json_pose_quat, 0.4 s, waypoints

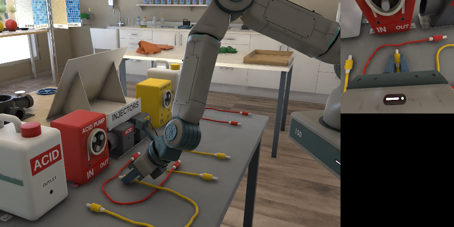R 662 -53 16, 58 -41 -70, -57 -82 0, 15. Base. Camera 662 727 472, -14 -93 -33, -99 14 0
{"arm": {"position": [0.662, -0.053, 0.016], "rotation": [0.115, 0.881, -0.277, 0.367], "gripper": 0.015}, "base": [0.000, 0.000, 0.000]}

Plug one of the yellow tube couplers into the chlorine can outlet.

{"arm": {"position": [0.648, -0.071, 0.074], "rotation": [0.111, 0.886, -0.278, 0.355], "gripper": 0.000}}
